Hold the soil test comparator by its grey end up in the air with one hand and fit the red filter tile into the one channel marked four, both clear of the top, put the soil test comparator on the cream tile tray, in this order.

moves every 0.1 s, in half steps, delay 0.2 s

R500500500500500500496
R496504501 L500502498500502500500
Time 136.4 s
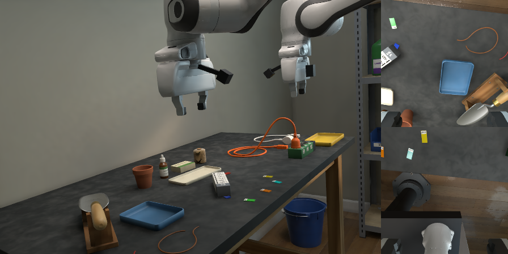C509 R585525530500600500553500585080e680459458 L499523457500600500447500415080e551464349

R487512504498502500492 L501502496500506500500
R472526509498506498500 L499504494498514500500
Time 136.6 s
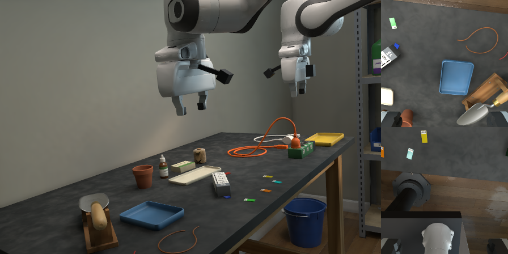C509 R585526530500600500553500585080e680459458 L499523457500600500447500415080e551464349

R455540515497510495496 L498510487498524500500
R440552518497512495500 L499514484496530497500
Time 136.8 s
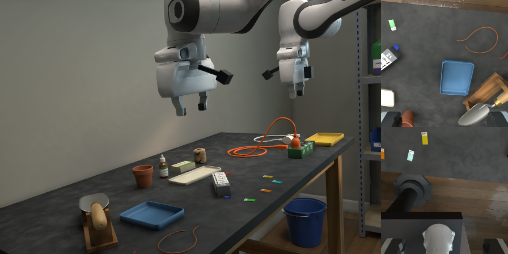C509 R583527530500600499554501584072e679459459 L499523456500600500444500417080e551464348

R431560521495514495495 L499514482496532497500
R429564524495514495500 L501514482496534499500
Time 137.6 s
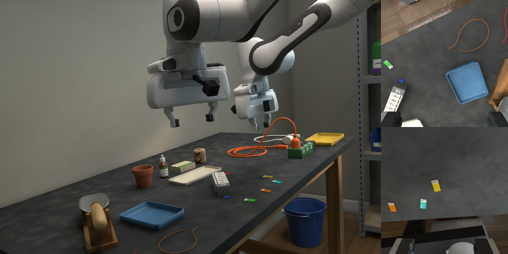C509 R554553539507599491570501571055e646459481 L499529448501600495410499456080e552463345

R425566524496514497500 L499516482496536499500
R427564522496514497500 L499514480496536497500
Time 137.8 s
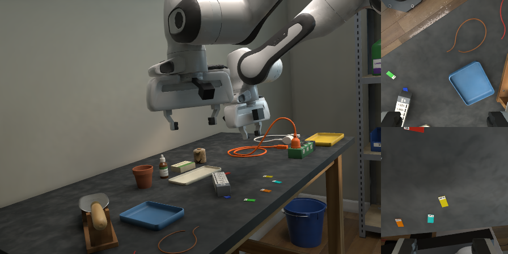C509 R546560542509599489574501567051e637462487 L499531446501600494405499468080e552462344

R427564522494514497500 L499514480496534497500
R436562519496512497500 L499514482498532500500
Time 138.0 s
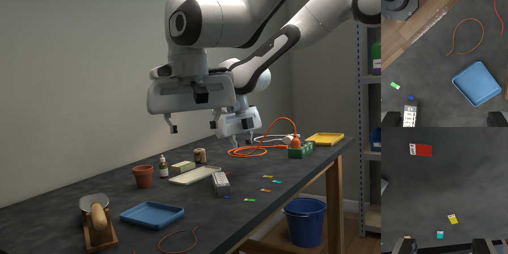C509 R537567544510599487578500563051e628467492 L499533444500600492402499482080e553462343

R453556516498510498497 L501512484498530500500
R472544509498506500497 L500508486498522500500
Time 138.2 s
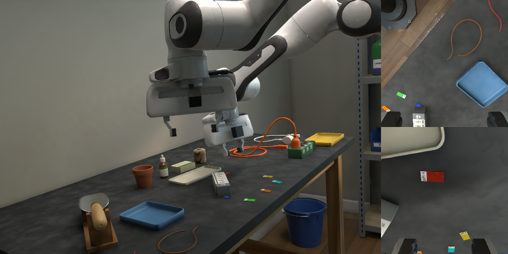C509 R530575547512598484581500559051e620474497 L499534442500600491400499495080e553461342

R487534504500502502497 L499506492498514500500
R498518502502500502497 L501504496498508500500
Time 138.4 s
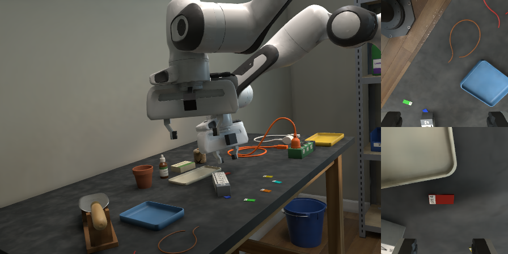C509 R525580548512598483583500556051e614480500 L499535440499600491400499507080e554461341

R500504500502500500497
R500500500500500500497
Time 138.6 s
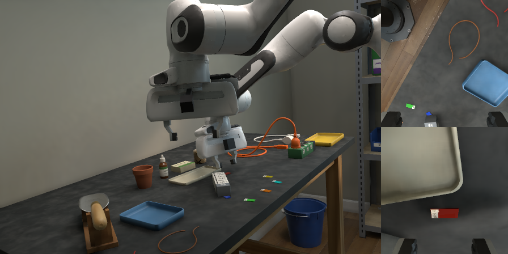C509 R524584548512598482583500556051e612482501 L499536440499599490401500511080e554461340

hold
R500500500
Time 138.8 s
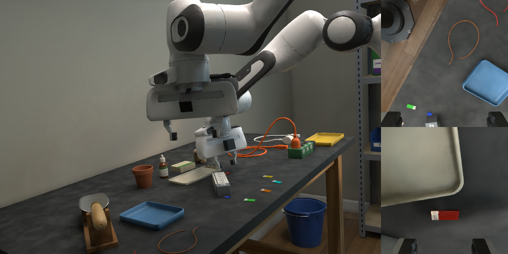C509 R524584549512598483583500556049e612482501 L499536440498599490401500512080e554461340

hold
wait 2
R500508500500500500492
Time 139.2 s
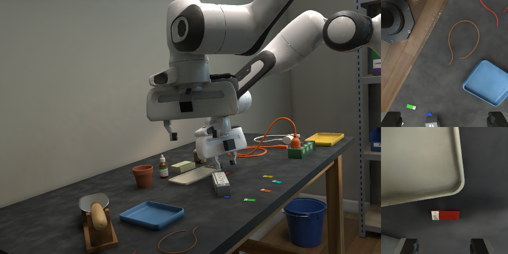C509 R524584548512598483583500556048e612482501 L499536440498599490401500512080e554461340

R502518500
R502528500
R502528500
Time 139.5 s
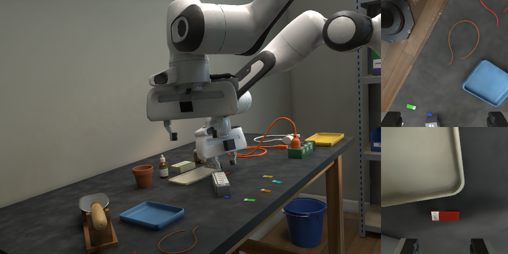C509 R524584548511598483583500556048e612483502 L499536440498599490401500512080e554461340

R502522498
R500514500
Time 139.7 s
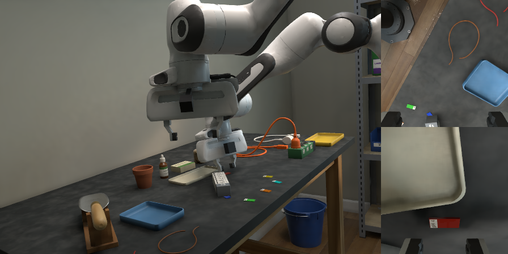C509 R525587549512598483583500556040e611484502 L499536440498599490401500512080e554461340

hold
hold
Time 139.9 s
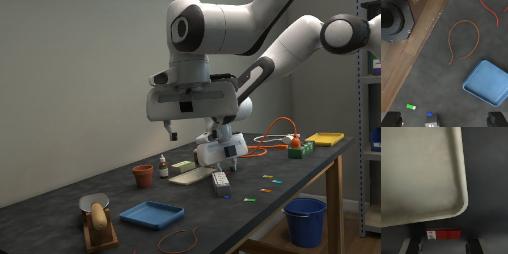C509 R525590548512598482583500556040e610484502 L499536440499599490401500512080e554461340

R500504500500500500487
hold
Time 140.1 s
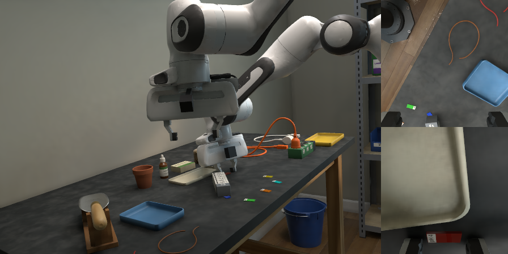C509 R525590548511598483583500556040e610485503 L499536440498599490401500512080e554461340

hold
hold
hold
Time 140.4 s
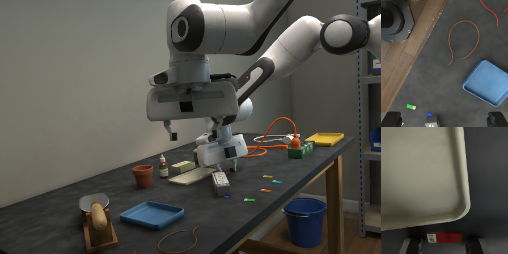C509 R525590548511598483583500556040e610485502 L499536440498599490401500512080e554461340

hold
hold
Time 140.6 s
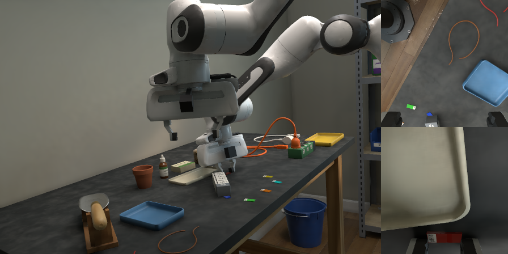C509 R525590548511598483583500556030e610485503 L499536440499599490401500512080e554461340

R502504500500500500497
hold
R502504500500500498497
R500504500500500498497
hold
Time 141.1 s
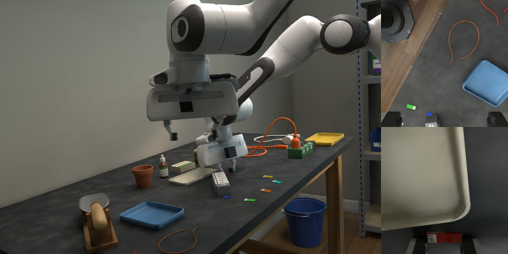C509 R525590548511598483583500556030e610485502 L499536440499599490401500512080e554461340

R500498500500500500497 L500502498500502500494
R502486500 L499504496500506500500
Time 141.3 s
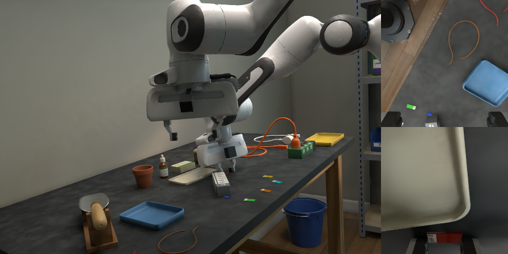C509 R525590548511598483583500556030e610485502 L499536440498599490401500512080e554461340

R500462490500502500500 L499506492500514500489
R494438477500506500500 L500508490498522502500
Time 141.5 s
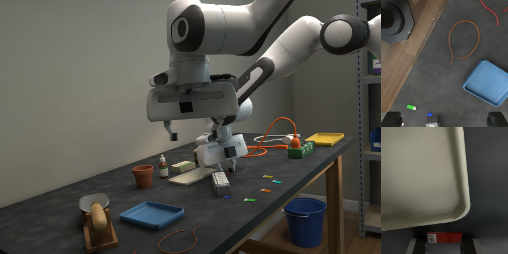C509 R525590548512598483583500556030e610485502 L499537439498599490401500513080e554461340

R487442447500514500500 L500510486497528504494
R481468420500520500500 L499512482499532504500
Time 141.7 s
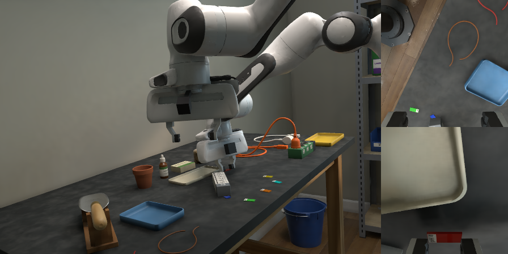C509 R525585547511598483584500554030e612483501 L499537439498599489402500519069e554461340

R479488399498524498500 L499512480499534504495
R476494394498526500500 L499514482497536504500
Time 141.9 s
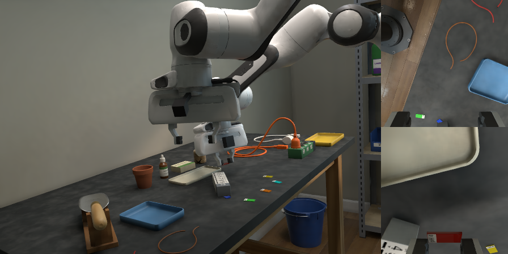C509 R523579540510598482587500549030e614479498 L499539437495599489405499531063e555460339

R478500395500526500500 L499516484498536502494
R478500395500526500500 L499516480498534502500
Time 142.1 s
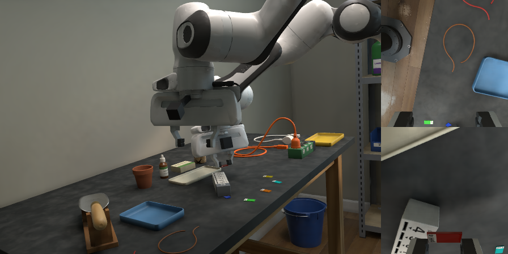C509 R521578529509598481592500540030e615477494 L499540435492599489410497543058e556459337

R476498392500526500500 L499514480497534504495
R478498395500526500500 L499512482497534504500
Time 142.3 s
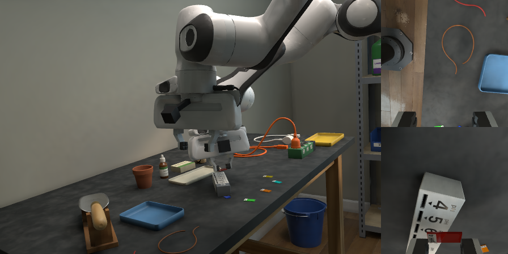C509 R518579517506598480595500530030e615475490 L499542433490599490417497556052e557459336

R478500395500524500500 L499514482497534504494
R476500394500524500500 L497516481499534504500
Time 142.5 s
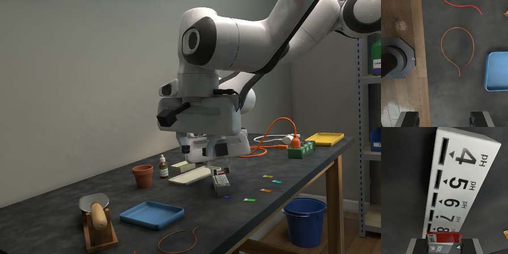C509 R516578505504598480598500520030e615473486 L499543431487599490425497566047e558458334

R478500395500526500500 L499514482499534504494
R476498394500526502500 L499514482497534504500
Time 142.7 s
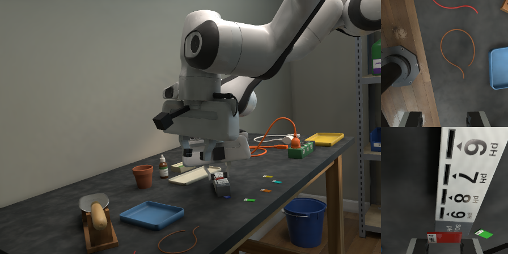C509 R513578494502598480600500510030e616473483 L498545429485598491435497576041e559458332

R478500395498526502500 L499514482498534502500
R478500395498526500500 L499514482498536502500
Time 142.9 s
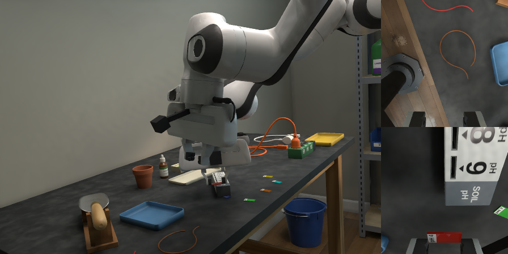C509 R511578482500598480600500499030e615472479 L498546427482598493446496584035e561458331

R480512407500522500500 L499514482499534504500
R484534430500516500500 L501512484499530504500
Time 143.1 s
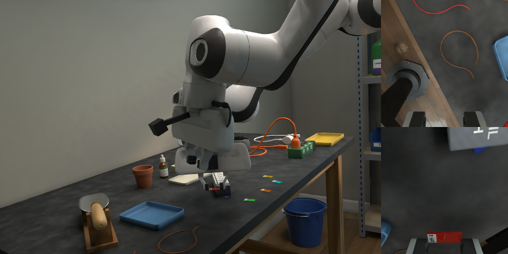C509 R508578471498598479599500489030e615472476 L498548425481598494458497591035e562457329

R491544460500510500500 L500510488498524502500
R496540485 L499508494498514502500
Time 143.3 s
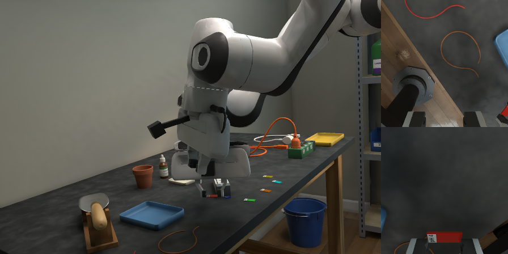C509 R506580461496598480598500481030e613473473 L498550422479598497470497595035e563457327

R498524498 L501504496500508500500
hold
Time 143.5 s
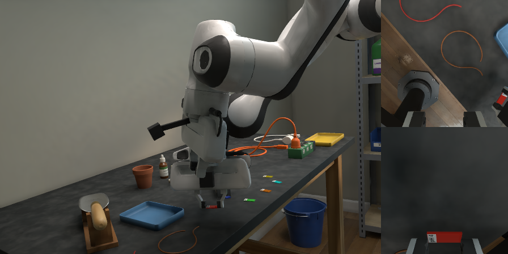C509 R505585457496598480597499477030e610475471 L498551421478597498478497598035e563457326

R500502500
hold
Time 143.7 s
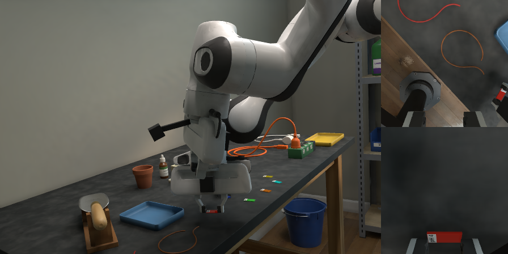C509 R505587457496598480598499478030e609476471 L498551421478597499481497598035e564457325

hold
R500504500
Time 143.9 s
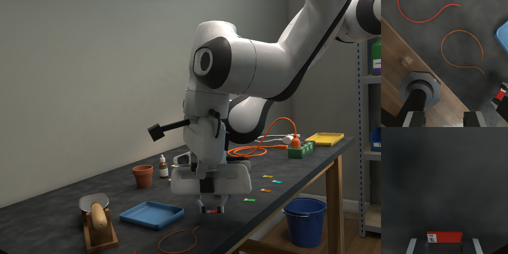C509 R505587457496598480598500478030e609477471 L498551421478597499481497598035e564457325

R500508500
R500512500
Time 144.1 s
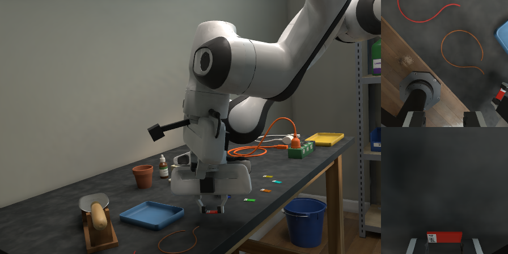C509 R505587457496598480598500478030e609477471 L498551421478597499481497598035e564457325

R500514500
R500514500
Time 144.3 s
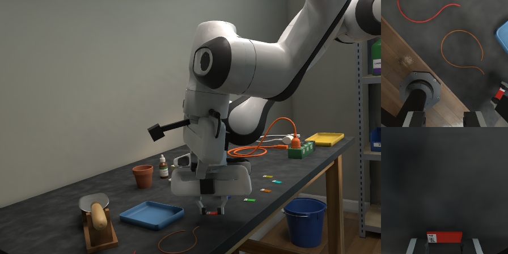C509 R505588457496598480598500478030e608477471 L498551421478598499481497598035e564457325

R500512500500502500500
hold
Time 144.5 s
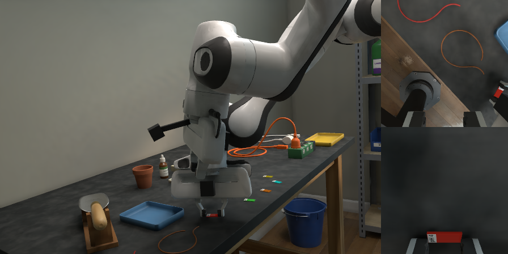C509 R505590457496598480598500478030e608477471 L498551421478597499481497598035e564457325

R500502500500500500500
hold
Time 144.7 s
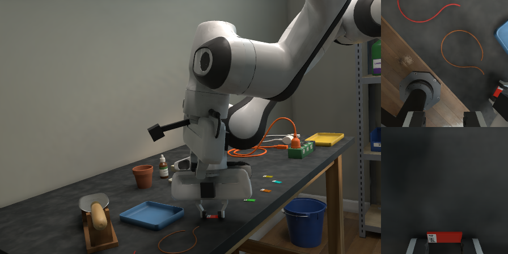C509 R505590457495598480597500478030e608478471 L498551421478597499481497598035e564457325

R500500500
hold
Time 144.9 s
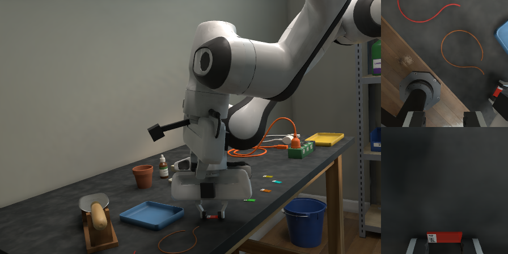C509 R505590457496598480597500478030e607478471 L498551421478598499481497598035e564457325

hold
R500500500500500500510
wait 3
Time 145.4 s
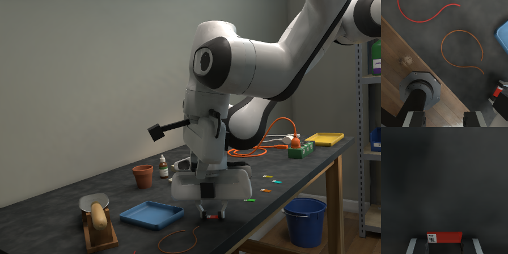C509 R505590457496598480597500478030e607478471 L498551421478598499481497598035e564457325

hold
hold
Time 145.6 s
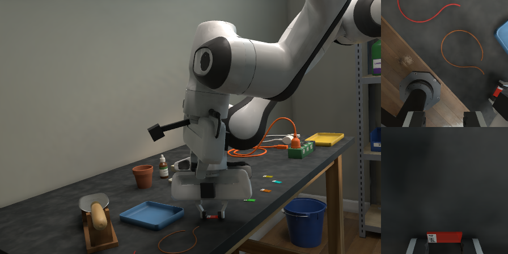C509 R505590457496598480597500478038e607478471 L498551421478598499481497598035e564457325

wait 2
R500488500
R501472506502498500508
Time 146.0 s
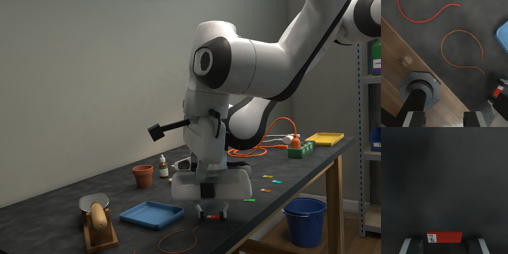C509 R505590457496598480597500478040e607478471 L498551421478598499481497598035e564457325

R507456528510494500500 L502504502500504500500
R516452549519490497515 L501508506500510500500
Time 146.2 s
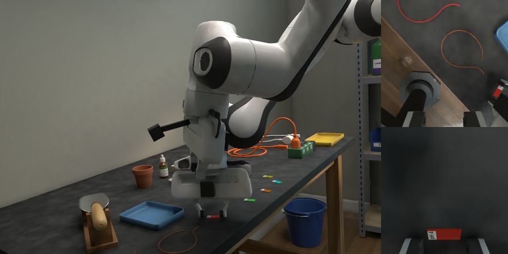C509 R505589457495598480598500478040e608477471 L498551421478598499481497598035e564457325

R523452569525488496500 L502518513498518502500
R526458584529484495509 L501524518497524504500
